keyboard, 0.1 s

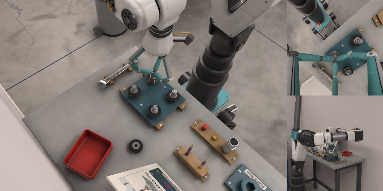R 66 665 470, 0 100 0, -45 0 -89, 7, tips 0 -10 167, 9 5 167, -9 5 167. Camera 705, 5 86 52, 100 -6 0

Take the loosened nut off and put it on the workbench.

> r1 x7
